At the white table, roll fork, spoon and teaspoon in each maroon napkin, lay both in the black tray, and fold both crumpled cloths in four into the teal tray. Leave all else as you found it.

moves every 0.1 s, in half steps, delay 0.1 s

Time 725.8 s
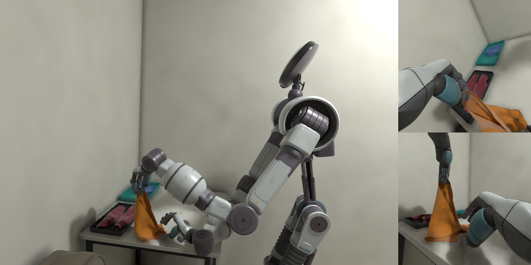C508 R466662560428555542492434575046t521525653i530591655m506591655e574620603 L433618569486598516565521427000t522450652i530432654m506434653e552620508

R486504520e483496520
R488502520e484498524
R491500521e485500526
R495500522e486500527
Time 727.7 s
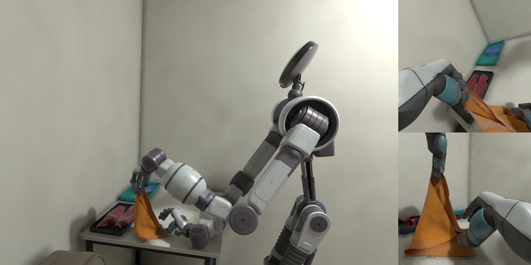C508 R463663572428556542492434575045t521526653i530591654m506591654e568620617 L433619569486598515565521427000t522450652i530432654m506434653e552620508

R500502494t500504500i500495500m500495500
R500502494t500503500
R502502496t500504500i500496500m500495500
R502502496t500504500i500495500m500495500
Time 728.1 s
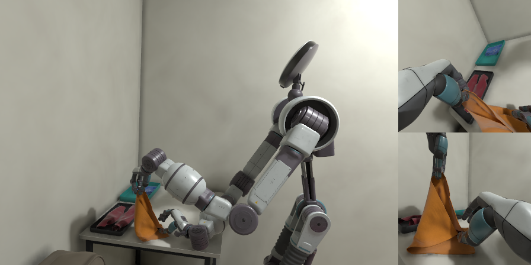C508 R463664571428556542492434575034t522530653i530585654m506585654e568620616 L433619569486598515565521427000t522450652i530432654m506434653e552620508

R502502496t500504500m500495500
Rt500504500i500495500m500495500
R500502497t500504500i500495500m500495500
R500502497t500504500i500495500m500496500
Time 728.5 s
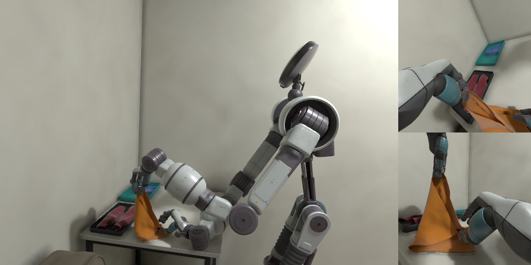C508 R463664570428556542492434575025t522534653i530580655m506580654e568620615 L433619569486598515565521427000t522450652i530432654m506434653e552620508

R500502494t500504500i500495500m500495500
R500502494t500504500i500496500m500496500
Rt500504500i500495500m500495500
R500502497t499504500
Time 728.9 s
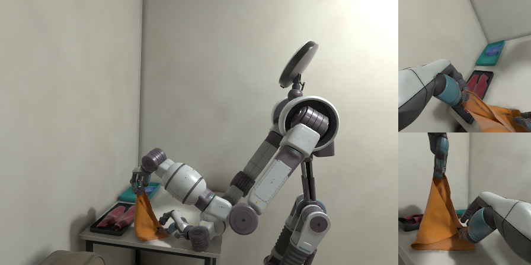C508 R463664569428556542492434575013t522540653i530574655m506574654e568619614 L433619569486598515565521427000t522450652i530432654m506434653e552620508

R502502496t499505500i500496500m500496500
R500502494t500505500i500497500m500497500
R500502494t500503500i500499500m500499500
Rt501506498i500496498m500498499
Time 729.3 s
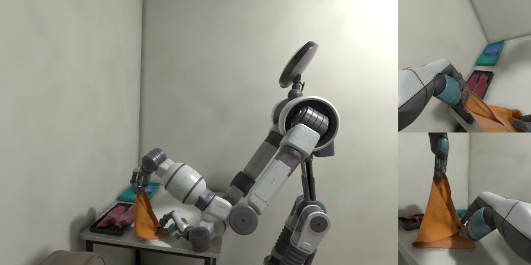C508 R464665568428556542492434575006t521544653i530571655m506571654e568619613 L433619569486598515565521427000t522450652i530432654m506434653e552620508

Rt500501500i500499500m500499500
Rt500503500i500498500m500499500
Rt501509498i500494499m500497499
Rt502519493i500488495m500494497
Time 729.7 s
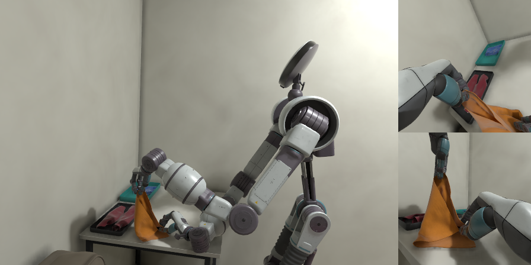C508 R464665568428556542492434575000t522548653i530568654m506569654e568619612 L433619569486598515565521427000t522450652i530432654m506434653e552620508

Rt502521492i500486495m501492497
hold
Ri499487495
Ri498487494
Rt502519492m500495498
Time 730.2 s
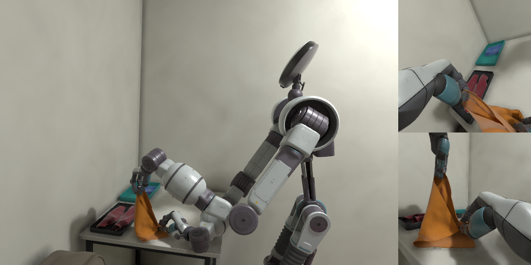C508 R464665568428556542492434575000t521552652i529567654m506565653e568619612 L433619569486598515565521427000t522450652i530432654m506434653e552620508

hold
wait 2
R503490513502496496500 L503492492
R506478526503492492500 L510486484
R511466541504488489500 L516478476
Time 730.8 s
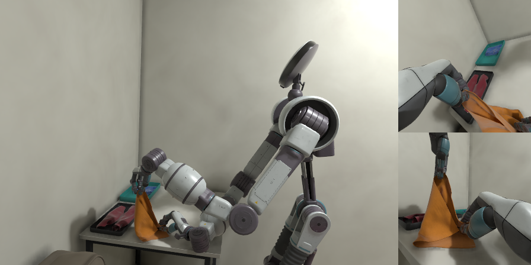C508 R464663570429557541489433574000t521552652i529567654m506565653e569621619 L434618568486598515565521427000t522450652i530432654m506434653e552620507

R514458544505486488500e496510600 L522476473
R514452544507484486500e501508599 L524474469
R514446538507484486500e517512585 L525474468
R516444534505484485500e521510577 L527476464
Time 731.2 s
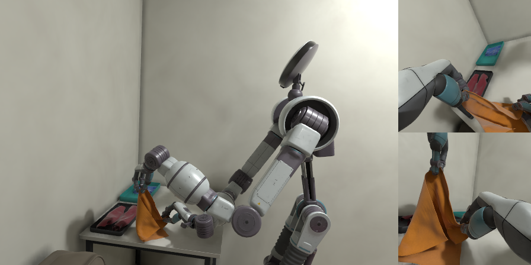C508 R467654578430562536475432569000t521552652i529567654m506565653e570623639 L438613563486598515565521427000t522450652i530432654m506434653e555620502

R516440531505484485500e508500577 L531476463
R513436528507480484500e496490579 L534474460503502500500
R515432527509478482500e491484579 L536472459504502502500
R515424524509478482500e488478576 L540472458503504503500
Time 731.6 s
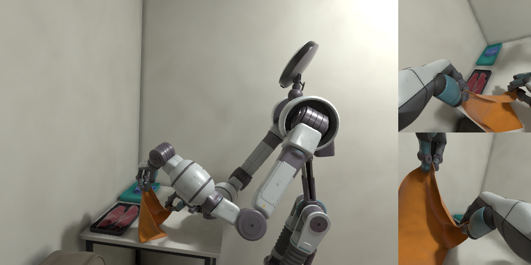C508 R470642584434569529458434562000t521552651i529567654m506565653e570622655 L445607555485597517564523427000t522450652i530432654m506434653e559621496

R518424519507478481500e487474569 L543476458503504503500
R517424514507478481500e494480555 L544482460
R516428513507478481500e510496539 L545488464504502502500
R516434510507480484500e509498529 L547496468
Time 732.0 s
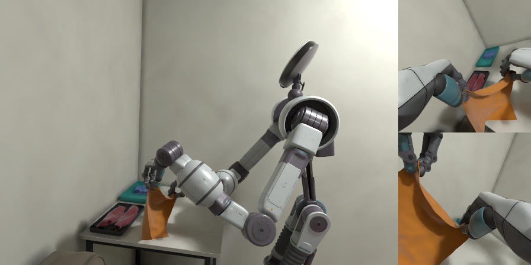C508 R474626587440576523440438550000t520552651i529567654m506565653e569618667 L454603546483597519562525426000t522450652i530432654m506434653e567622489

R516436507507482486500e495488528 L545498472504502502500
R515438505507484489500e484478527 L543496477
R515446505508484488500e482478526 L543502477503500500500
R514452504507486489500i500486495e481478521 L541502481504500502500
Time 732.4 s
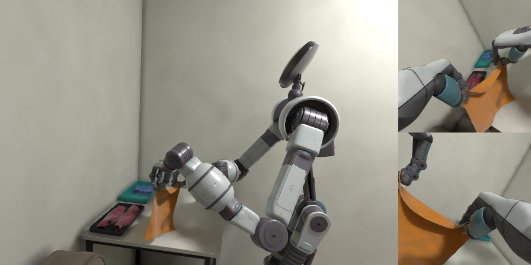C508 R478614588445581519428442538000t520552651i529567654m506565653e567615673 L463602541482596521561528426000t522450652i530432654m506434653e576624485

R513456502505486488500 L538500483
R510466499505488490500 L531500487501500502500
R509474498505492493500 L523500491
R504488499502496496500
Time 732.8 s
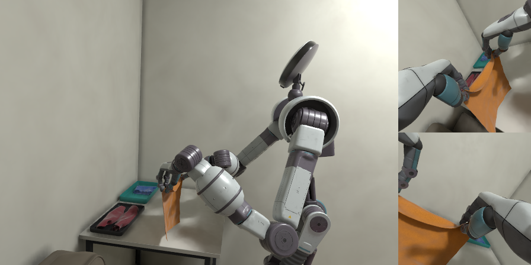C508 R481605589449584518421446529000t520552652i530566654m506565653e564611675 L471602537480595523561531427000t522450652i530432654m506434653e583626483

L504500499502500499500
hold
hold
hold
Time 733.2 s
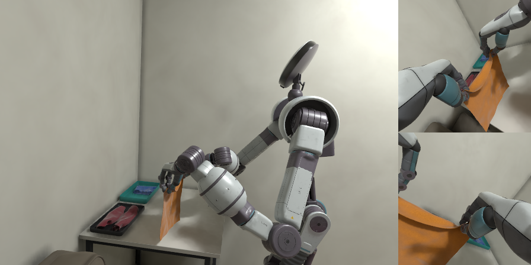C508 R481604588450585517420447528000t520552652i530566654m506565653e564611675 L472602537480595524561531427000t522450652i530432654m506434653e584626483

hold
hold
hold
hold
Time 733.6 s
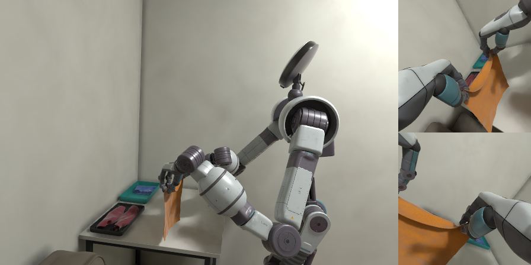C508 R481604588450585517420447528000t520552652i530566654m506565653e564611675 L472602537480595524561531427000t522450652i530432654m506434653e584626483

hold
hold
hold
hold
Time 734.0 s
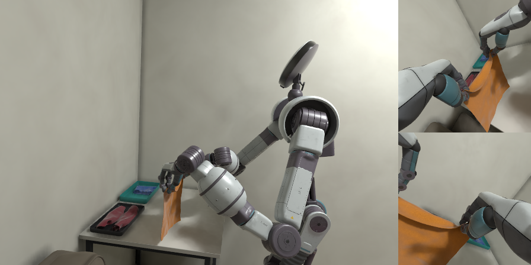C508 R481604588450585517420447528000t520552652i530566654m506565653e564611675 L472602537480595524561531427000t522450652i530432654m506434653e583626483

hold
hold
hold
R500508497499500498500 L499514496
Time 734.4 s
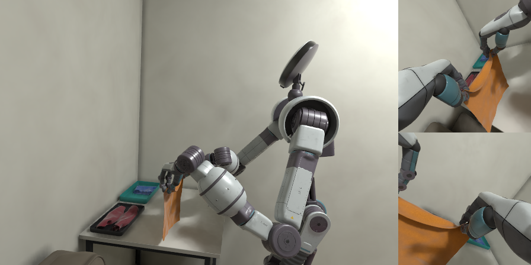C508 R481604588450585517420447528000t520552652i530566654m506565653e564611675 L472602537480595524561531427000t522450652i530432654m506434653e583626483

R499516493 L498530494
R497524490499500496500 L497542490499500498500
R494526490498500494500 L495544491
R492528494498500491500e502502496 L492542494497500500500
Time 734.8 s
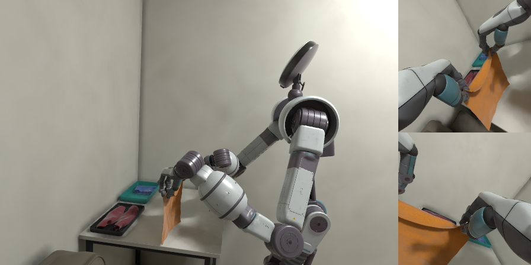C508 R480608587452586516418450528000t520552651i530566654m506565653e565613673 L471610535481595523561530427000t522450652i530432654m506434653e587627483

R489528499498498491500 L487538500497500500500
R477524504496498493500 L477526504497500500500
R467528507495498491500 L468526506497500497500
R458526507497498490500 L460524505
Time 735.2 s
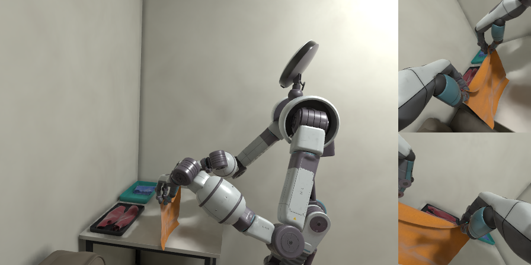C508 R475615587459590514415456529000t520552651i530566654m506565653e566613673 L466617536482596521561528426000t522450652i530432654m506434653e586628485

R453524506498498491500e488492502 L457526505499500498500
R451526507497496490500e486490502 L456528506
R450528509497496490500e487490500 L454530508497500500500
R450530509497498490500e489492496 L454530508497500500500
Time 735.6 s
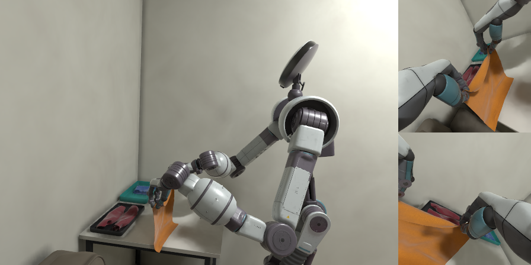C508 R466620588465593512411463528000t520552651i530566654m506565653e563611673 L457623537483596521561527426000t522450652i530432654m506434653e579627487

R451530507495498491500e489492496 L456530506
R454534508495498491500 L458534507499500498500
R455534509496498493500 L460536505
R458536507498498491500 L460534505
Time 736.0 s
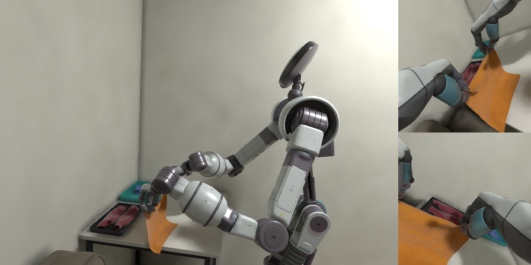C508 R456628590472595509409470528000t520552651i530566654m506565653e561610672 L447630538484597520562525425000t522450652i530432654m506434653e573626490

R460538505498498491500 L464538507498500501500
R461538504498498494500 L465536506
R464538507496498495500e492492497 L467536504
R467538507497498497500 L470538505
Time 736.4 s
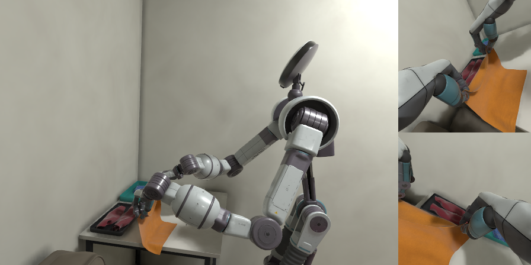C508 R448636591477597507407476527000t520552651i530566654m506566653e559609669 L440638540484597519562525425000t522450652i530432654m506434653e569625493

R467536507499498496500 L470538505
R471538503499498496500 L473538505
R474534504497498497500 L477534504
R481528503 L483526501
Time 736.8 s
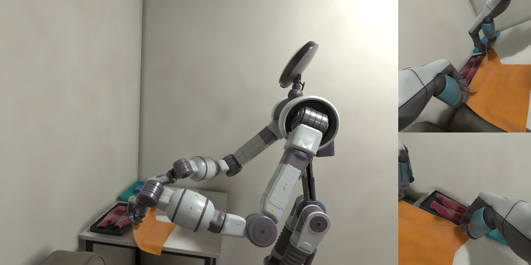C508 R443643592479598506406479526000t520552651i530566654m506566653e557608667 L435645540484597519562525425000t522450652i530432654m506434653e566624496

R488520502 L488520502
R494510500500500500500
L498504501
R498500501
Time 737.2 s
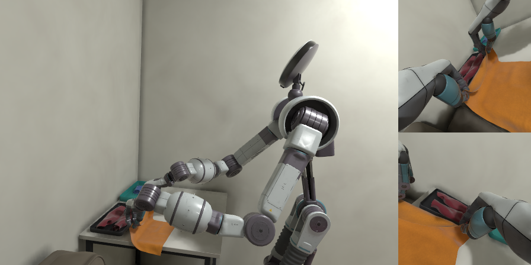C508 R441646592480598505406479526000t520552651i530566654m506566653e557608666 L433647541484597519562525425000t522450652i530432654m506434653e565624497

hold
hold
hold
R503508503 L495508504
R505518506 L494516508
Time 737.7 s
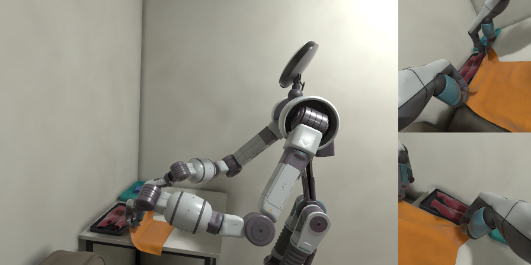C508 R441646592480598505406479526000t520552651i530566654m506566653e557609667 L433648541484597519562525425000t522450652i530432654m506434653e565624497

R511526507 L495524510
R515526505e511508509 L498526507
R523526499499500498500 L507526502
R530526495 L514524498
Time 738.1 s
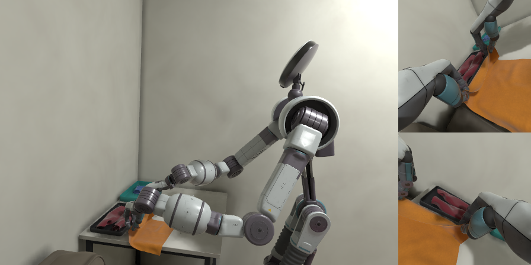C508 R443651593480598505406479526000t520552651i530566654m506566653e560611668 L432652542484597519562525425000t522450652i530432654m506434653e565625499

R535522491500500497500 L522520495
R538520492500500497500 L526514494e525512502
R539518490499500496500 L532514494
R542520491499500496500 L535512494
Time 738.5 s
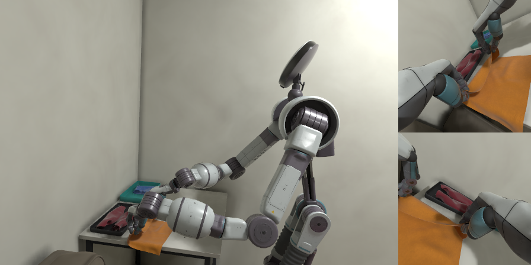C508 R451656592482598505405481526000t520552651i530566654m506566653e565614669 L437656541484597519562525425000t522450652i530432654m506434653e571627499

R540514492499500496500e516510507 L539510490
R540514492499500496500e515510508 L541506489
R541510489498500494500e515510505 L542508491
R542512488499500493500i499486494 L540508492
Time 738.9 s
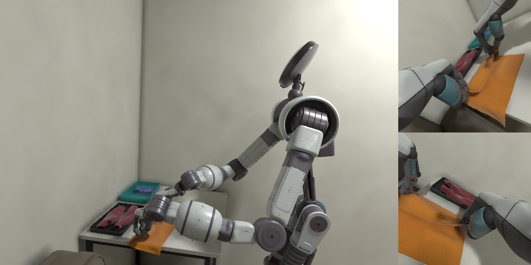C508 R461659589485599504405485526000t520552651i530566654m506566653e569616670 L446659539484597519562525425000t522450652i530432654m506434653e579630496

R538504492499500496500 L539504490
R536506493499500496500 L539504490
R532508494499500496500 L535508491
R525506495499500496500 L527504495
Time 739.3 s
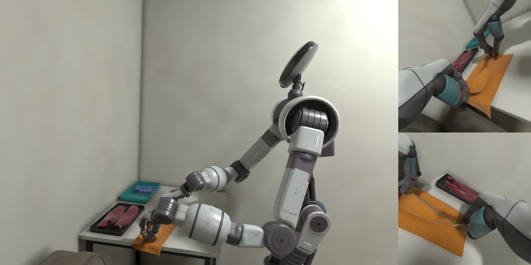C508 R468660588488599503404487526000t521552651i531566654m506566653e572619671 L454660538484597519562525425000t522450652i530432654m506434653e587632494

R517506496 L520504496
R512506498500500497500 L514504498500500497500
L506502498
L502500499
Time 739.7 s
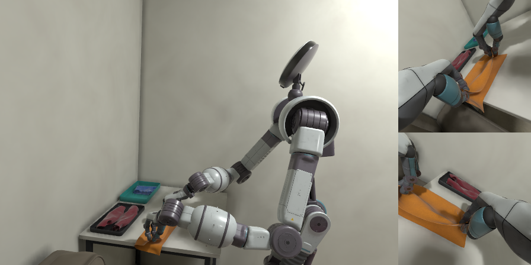C508 R471661587490599503404489526000t521552651i531566654m506566653e573620671 L457660537484597519562524425000t522450652i530432654m506434653e590632493

R500500500
hold
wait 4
R500504500500500497500 L503504500501500502500
R502508499498500494500 L504508499
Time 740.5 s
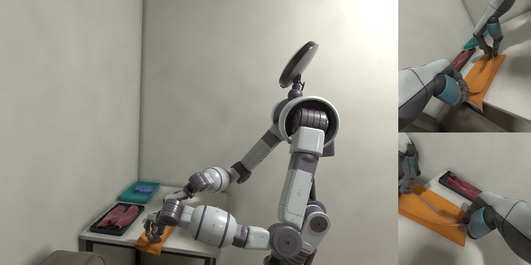C508 R471662587490599503404490526000t521552651i531566654m506566653e573619670 L457660537485597519562524425000t522450652i530432654m506434653e590632493

R503512500498500491500 L506512498503500503500
R503514500497500490500e493496501 L503514497504500505500
R500514500497500490500 L504516499504500505500
R498514501498500491500 L502514499503500503500
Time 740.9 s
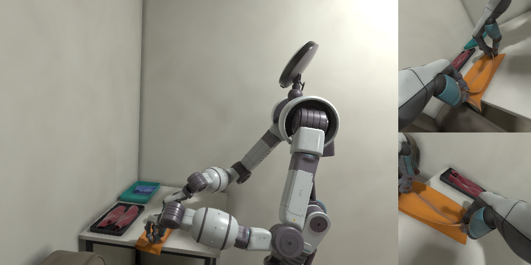C508 R472664587496600501404496526000t521552651i531566654m506566653e572619670 L458663537482596521561527426000t522450652i530432654m506434653e593633493

R500514500498500491500 L500512500504500502500
R500512500498500491500 L500512500504500502500
R499510498 L501510502
R498506501499500496500 L501508502501500502500
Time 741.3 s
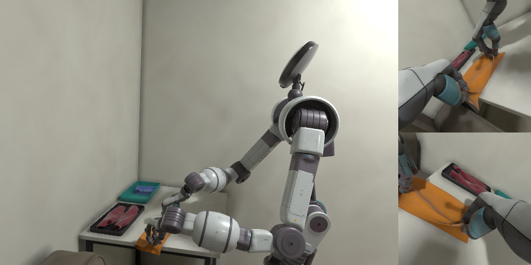C508 R472667587502600499404502526000t521552651i531566654m506566653e572619669 L458665536481595523561530427000t522450652i530432654m506434653e594634494

hold
hold
R500502500
hold
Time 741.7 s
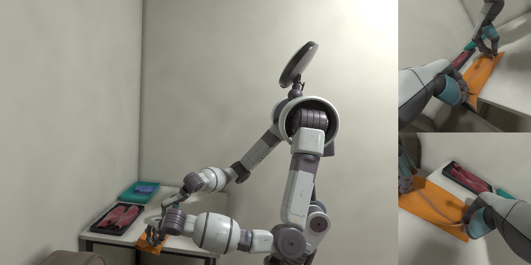C508 R472667587504600499404504526000t521552651i531566654m506566654e572619669 L459666537480595524561531427000t522450652i529432654m506434653e594634494

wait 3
Rt503516494i499488495m500495498 Lt502483494i499513495m501503499
Rt502508497i499494497m500499499 Lt501491497i500507497m501500500
Rt501496501i499503500m500505501 Lt500503500i500499500m500495501
R502500499t501492502i499506500m500507501 L500500497t499507501i500496500m500494501
Rt501491502 Lt499508501i500495500m499494501
R504500499t501490502i500507501m500508501 L502502496t499508502i500494501m500494501
